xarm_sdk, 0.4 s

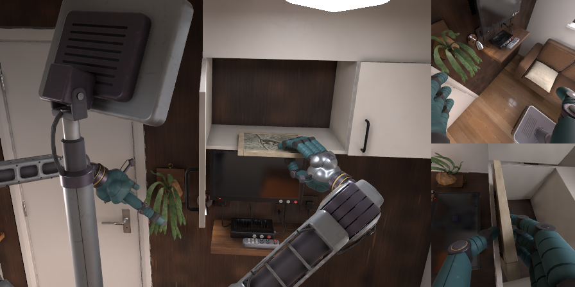R 807 -487 1584, 75 63 19, -14 -12 98, 12, tips 0 -23 232, 37 17 235, 0 17 235, -37 17 235. L 700 67 1358, 41 -58 -71, -79 -61 5, 202, tips 0 147 212, 37 -144 216, 0 -144 217, -37 -144 216. Camera -634 -286 2128, 94 6 -34, 7 -100 1
right.set_servo_cartesian([806.7, -486.8, 1584.3, 79.3, -0.4, 130.0])
right.set_gripper_position(52)
right.move_thumb(0.0, -23.5, 231.5)
right.move_index(36.8, 17.3, 234.9)
right.move_middle(0.0, 17.3, 234.9)
right.move_ring(-36.8, 17.0, 234.9)
left.set_servo_cartesian([699.6, 67.5, 1358.5, 175.9, -44.8, -49.2])
left.set_gripper_position(850)
left.move_thumb(0.0, 146.6, 211.6)
left.move_index(36.8, -144.0, 216.4)
left.move_middle(0.0, -143.6, 216.6)
left.move_ring(-36.8, -144.3, 216.5)

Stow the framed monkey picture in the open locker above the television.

right.set_servo_cartesian([785.4, -472.9, 1582.8, 88.3, -0.3, 128.0])
right.set_gripper_position(168)
right.move_thumb(0.0, -35.0, 231.8)
right.move_index(36.9, 32.3, 234.9)
right.move_middle(0.0, 32.3, 234.9)
right.move_ring(-36.9, 34.0, 234.9)
left.set_servo_cartesian([699.7, 67.2, 1358.5, 175.9, -44.8, -49.2])
left.move_thumb(0.0, 146.5, 211.6)
left.move_index(36.9, -144.2, 216.3)
left.move_middle(0.0, -144.2, 216.2)
left.move_ring(-36.9, -144.2, 217.0)
